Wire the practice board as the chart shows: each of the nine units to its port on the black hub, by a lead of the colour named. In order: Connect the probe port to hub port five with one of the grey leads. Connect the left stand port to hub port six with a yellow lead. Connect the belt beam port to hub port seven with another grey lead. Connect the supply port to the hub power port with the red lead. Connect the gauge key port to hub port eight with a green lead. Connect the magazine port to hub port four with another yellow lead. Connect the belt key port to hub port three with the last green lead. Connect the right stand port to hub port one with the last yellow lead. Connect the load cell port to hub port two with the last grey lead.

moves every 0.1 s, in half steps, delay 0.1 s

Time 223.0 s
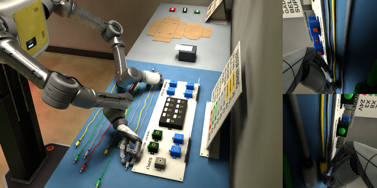C535 R488727458479550416597499476006t516534634i517565635m507547580r489544571e430640460 L525727614521550584403500525008t516467634i517432635m507453581r489457572e460668654

R498500499i501496500e511490509 Li500505500
Rt501505500i501494500e511490509 Lt501495500
R498498501t500502499i500496499 L498498501t501493500i501506500
Rt501506498i501493498m500500499r500500499e509492510 Li501506500
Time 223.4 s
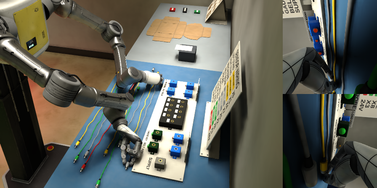C535 R488727458479550416597500476001t516537635i517563636m507547580r489544571e432638461 L526727614521550584403500525006t516465635i517434636m507453581r489457572e460668654

Rt501511496i502489496m500500496r500500497 L498498501t501492499i501506500
R498492501t501508498i501493498e511488511 L498492501i501505498m500500499r500500499
R499484502502500499500t501506498i501495498m500500496r500500497e513478509 L498482501498500501500t502488497i502510497m500500498r500500498
R499466504510500497500i501494498m500500497r500500497e509456495 L498464499490500501500t502484495i502514495m500500496r500500497
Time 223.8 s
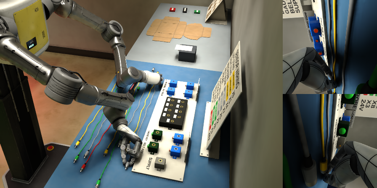C535 R488727458479550416597500476000t516538634i517562636m507547577r489544569e433635462 L525727614521550584403500525002t516463636i517438637m507453581r489456572e460668654

R498450507519500495500i501494498m500500497r500500497e501438479 L495450495480500503500t501489497i501510497r500500497
R499438511527500493500m500500497r500501497e489434466 L493440489473500507500t501490497m500500497r500500497
R500440515531500494500t501508498i501493498m500500497 L494440487471500508500t502489497i502511497m500500497r500500497
R501462510522502496500t501509498i501492498m500500497r500501498 L495460491481500505500t501488496i502512496m500500497r500500497
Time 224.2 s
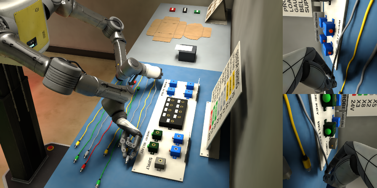C535 R488718460482561423597499477001t516538634i517562636m507547574r489544565e433623458 L525718612520561576403500525000t516462635i517438636m507453577r489456568e461664661

Rt501510497i501490497m500500497r500501497 Lt501486496i502513496m500500497r500500497
Rt501508498i502491497m500501497 Lt502488496i502512496m500500497r500499497
Rt501505499i501494498m500501499 Lt501491498i501509498m500500497r500499497
Rm500500501r500500501
